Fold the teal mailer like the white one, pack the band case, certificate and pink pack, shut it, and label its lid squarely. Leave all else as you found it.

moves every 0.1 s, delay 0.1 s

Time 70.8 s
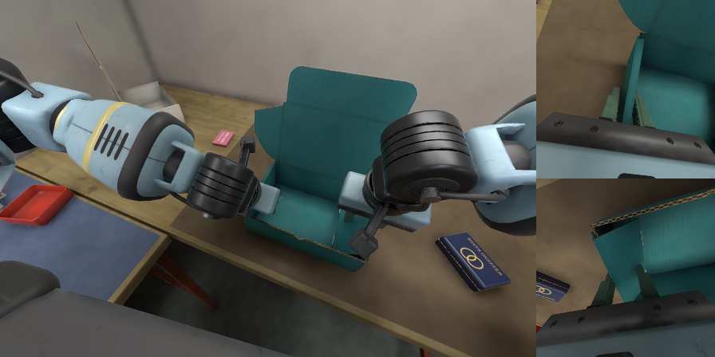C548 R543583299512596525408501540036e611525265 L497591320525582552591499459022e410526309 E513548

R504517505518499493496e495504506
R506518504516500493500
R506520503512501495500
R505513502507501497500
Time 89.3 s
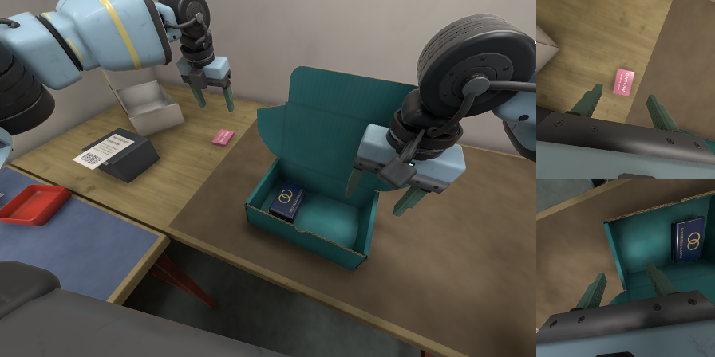C549 R546567298500600501411499545070e611516262 L463567381505598518596500472077e414519308 E513548

R560501470499506500500e542509447
R561502477498514501500e537513446
R562502491498526503500e528514451
R559502512498533504500e517510466
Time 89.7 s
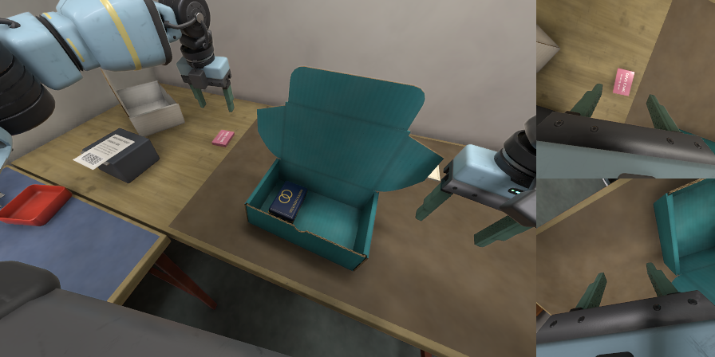C549 R573568288498600500419499558070e630520239 L463567381505598518596500472077e414519308 E513548

R552500533498536504500
R539499549498536503527
R527499560499536503500
R519498565499536503500e480496539
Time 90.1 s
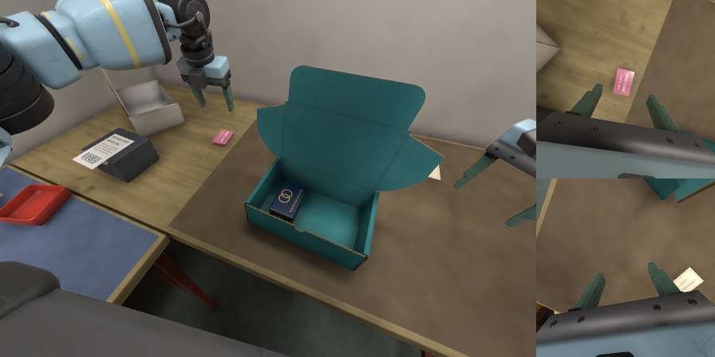C549 R593567303491600500461497592082e633523233 L463567381505598518596500472077e414519308 E513548

R515498565499535503500e474494544
R512498562500533503500e471494543
R510498556500530503500
R508498551500527502500
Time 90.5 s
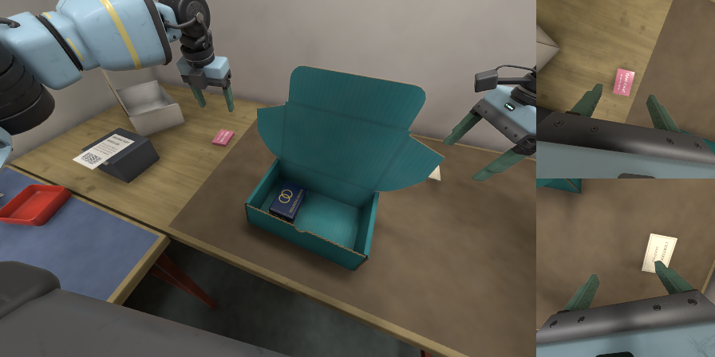C549 R600566330486599503511498599097e623521251 L463567381505598518596500472077e414519308 E513548

R507499544500523502500
R506499538500520502500
R503499524500512501500
hold
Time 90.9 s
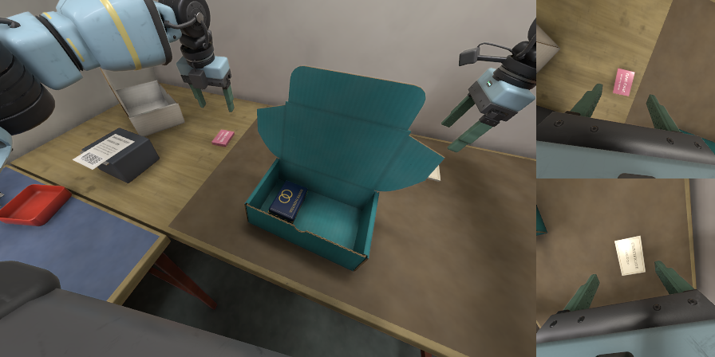C549 R604566348484598507543501590097e607522266 L463567381505598518596500472077e414519308 E513548

R498500502501501499500
hold
hold
R500500501
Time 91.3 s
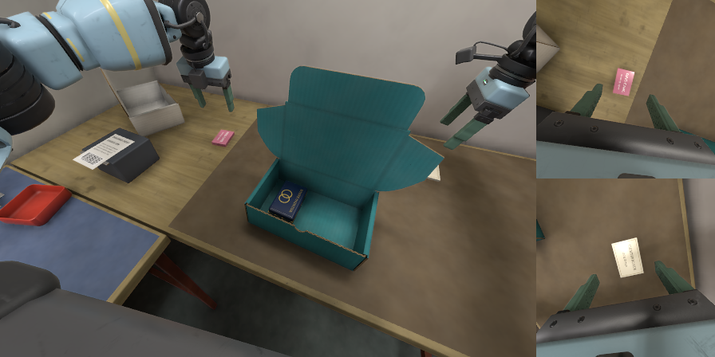C549 R603566349484598508545500590097e605522268 L463567381505598518596500472077e414519308 E513548

hold
R500504500500500500506
R499514500
R500526501500499500500
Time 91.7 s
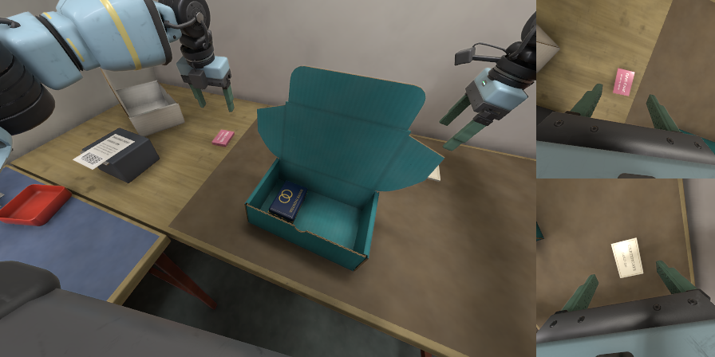C549 R603567349484598508545500590103e605522268 L463567381505598518596500472077e415519308 E513548

R500537502
R500544502
R500546501
R500540500
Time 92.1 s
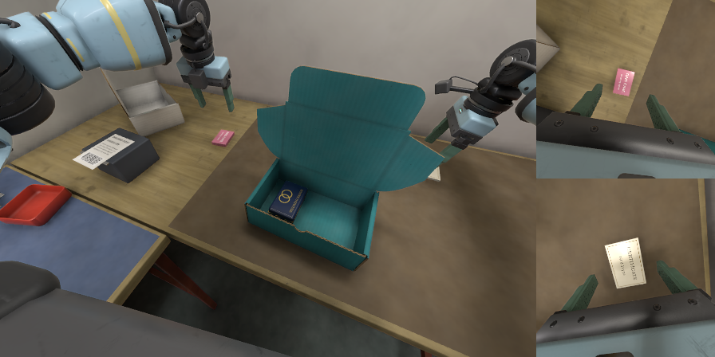C549 R603584349484598507544500590103e607529268 L463567381505598518596500472077e414519308 E513548

R500524499
R500511500
R500506500
R500506500
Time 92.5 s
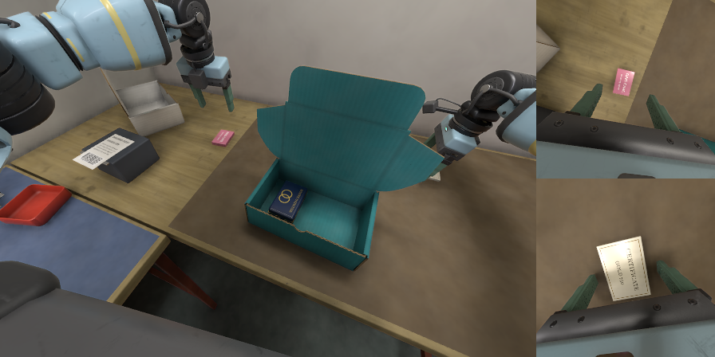C549 R603593350484598508544500590103e607535268 L463567381505598518596500472077e414519308 E513548

hold
hold
hold
R500500500
R500499500500500500497
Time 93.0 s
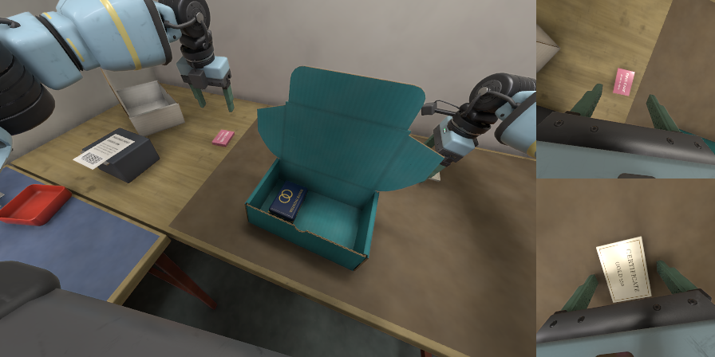C549 R603594350484598508544500590103e608536268 L463567381505598518596500472077e415519308 E513548

hold
R500499500500500500497
R500499500
R500499500500500500497
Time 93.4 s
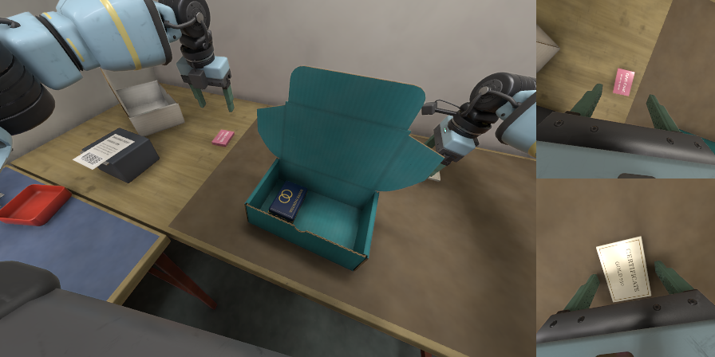C549 R603593349484598508544499590097e608535268 L463567381505598518596500472077e414519308 E513548

hold
R500500500500500500497
hold
R500500500499500500497
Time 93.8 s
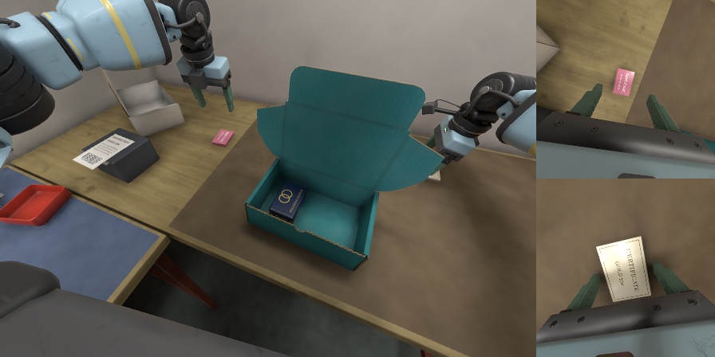C549 R603593349484598508544499590091e608535268 L463567381505598518596500472077e414519308 E513548

hold
R500500500500500500497
hold
R500500500500500500497
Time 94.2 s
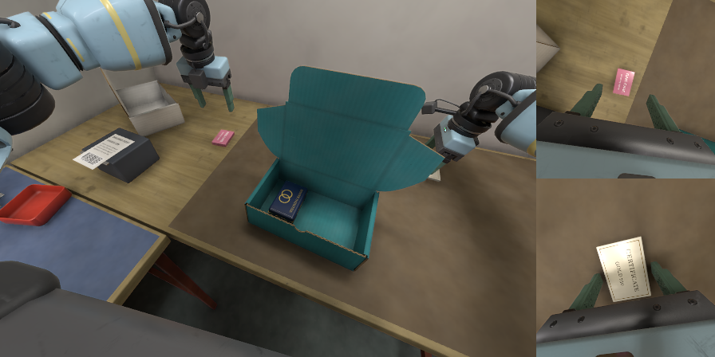C549 R603593349484598508544500590085e607535268 L463567381505598518596500472077e414519308 E513548

hold
R500500500500500500497
hold
R500500500500500500497
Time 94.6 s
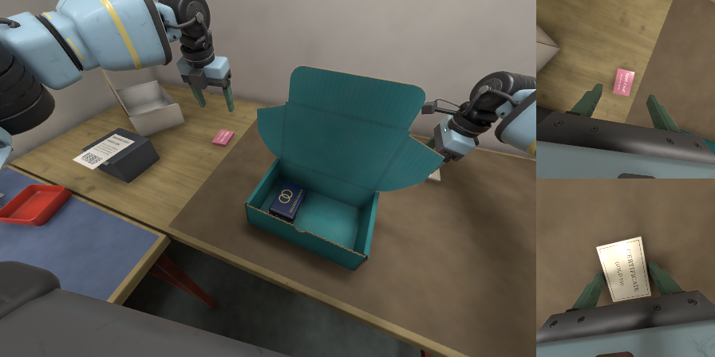C549 R603593349484598508544500590079e607535268 L463567381505598518596500472077e414519308 E513548

hold
R500500500500500500497
hold
R500500500500500500497
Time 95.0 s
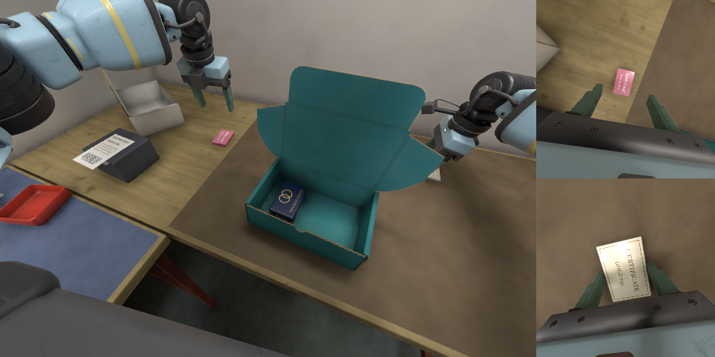C549 R603593349484598508544500590073e607535268 L463567381505598518596500472077e414519308 E513548

hold
R500498500
R500486500
R500471500500499500500
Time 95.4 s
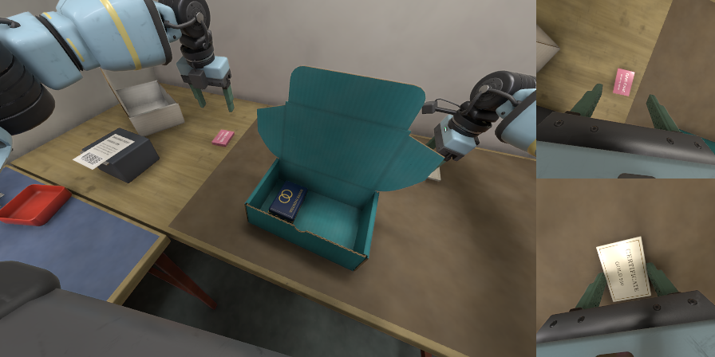C549 R603592349484599507544500590071e607535268 L463567381505598518596500472077e414519308 E513548

R500455499500496500500
R498448494500491500500
R495456480501481499500
R493471466501471498500e527482474
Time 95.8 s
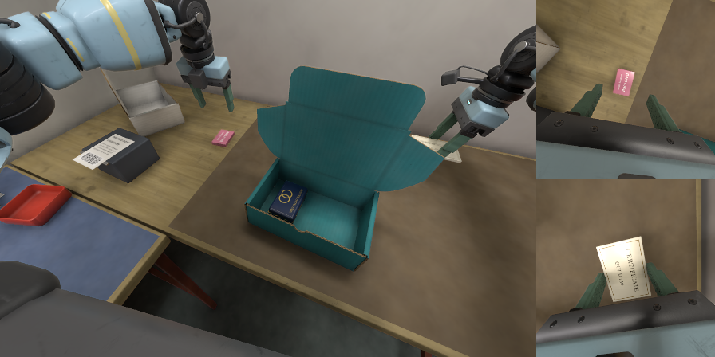C549 R602573347484599506534499594071e607527268 L463567381505598518596500472077e415519308 E513548

R492485455500467498500e532489467
R490495449500465498500e533497463
R489501445500463498500e531501462
R488501442500462498500e527501463
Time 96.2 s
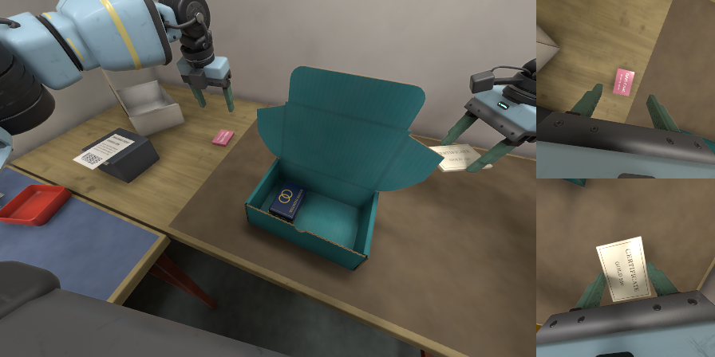C549 R599567327487599500484498599071e620522254 L463567381505598518596500472077e414519308 E513548

R486501442500461498500e523503464
R484502441500460498500e520502464
R478502445500461498500
R468501449500461498500
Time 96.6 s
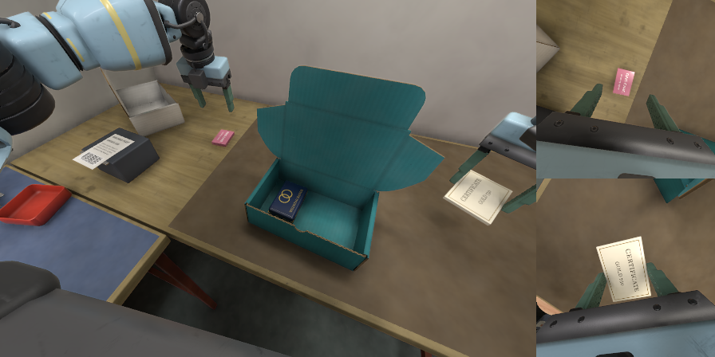C549 R592567302492600495432498573071e631523238 L463567381505598518596500472077e414519308 E513548

R458501460500469498500
R449500476500484499500
R444500494e483491531
R443500512e473489544
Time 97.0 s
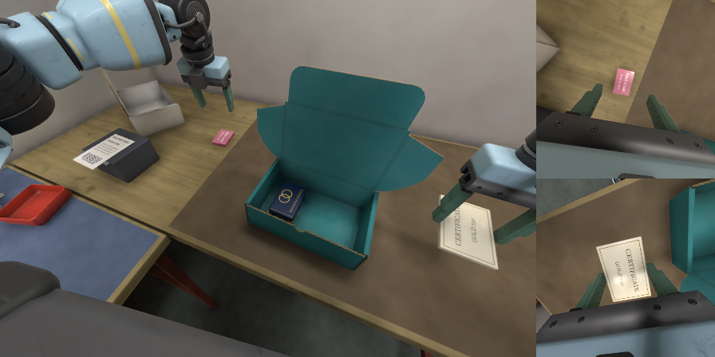C549 R573567288497600495410500544071e632522236 L463567381505598518596500472077e414519308 E513548

R444500524e465488549
R445500527
R446501527
R446502527
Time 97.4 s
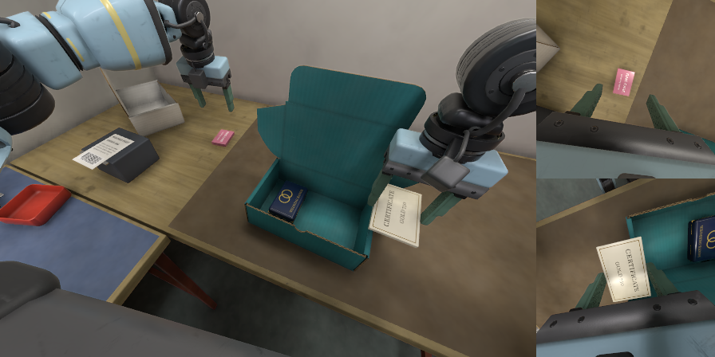C549 R549567297497600493410500545071e618517256 L463567381505598518596500472077e415519308 E513548

R452506524e459498533
R465510518e469499522
R480520511
R492533504
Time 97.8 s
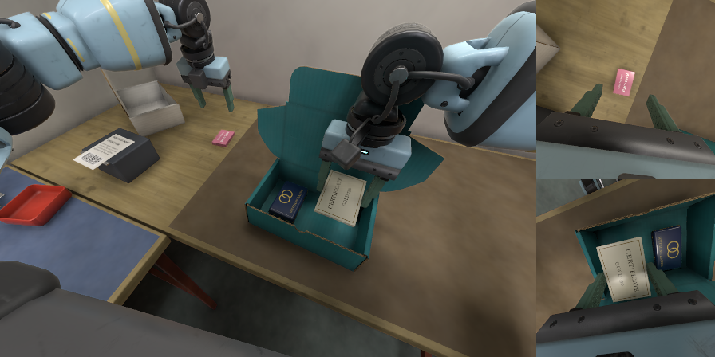C549 R531571306497600493410500545071e601517270 L463567381505598518596500472077e415519308 E513548

R499541501
R501543500
R501535500
R500520500
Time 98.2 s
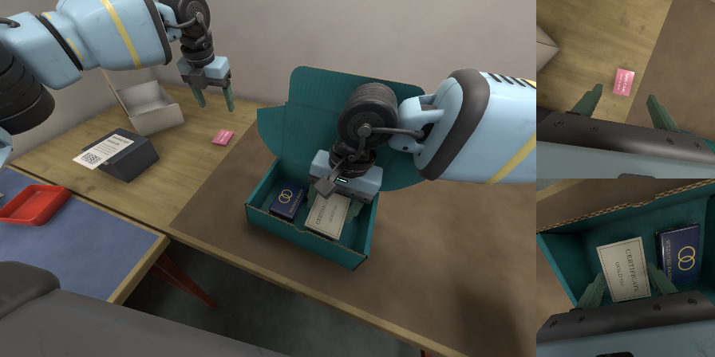C549 R530588306496600493411500545071e599525273 L463567381505598518596500472077e414519308 E513548

R500510500
R500507500
R500505500
hold
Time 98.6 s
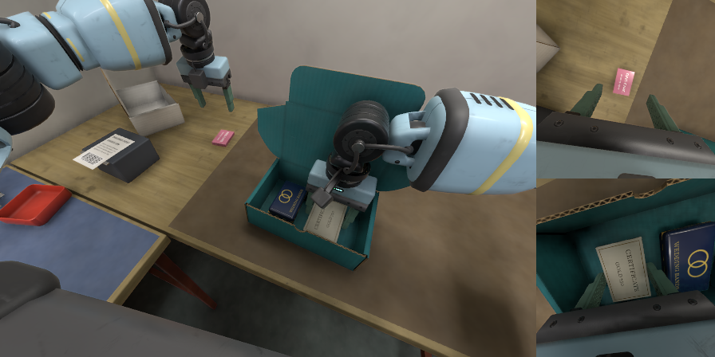C549 R530592306496600493411500545071e599529273 L463567381505598518596500472077e414519308 E513548

R500504500500500499500
hold
hold
R501504500500500500511
